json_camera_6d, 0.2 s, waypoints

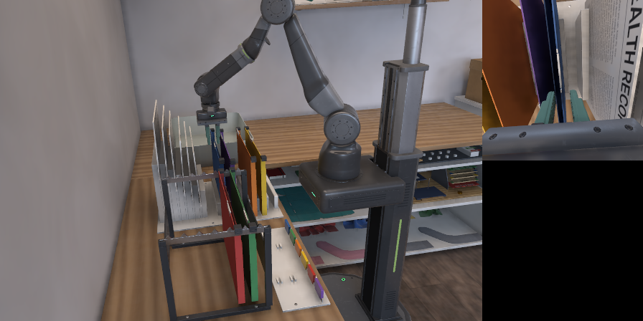R -107 -76 1514, 5 92 40, -98 11 -13, 24. Base. Camera 766, -5 -92 -40
{"arm": {"position": [-0.107, -0.076, 1.514], "rotation": [0.167, 0.384, -0.908, -0.985, 0.110, -0.135], "gripper": 0.024}, "base": [0.000, 0.000, 0.000]}

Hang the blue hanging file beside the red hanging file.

{"arm": {"position": [-0.105, -0.050, 1.526], "rotation": [0.172, 0.382, -0.908, -0.984, 0.111, -0.140], "gripper": 0.024}, "base": [0.000, 0.000, 0.000]}
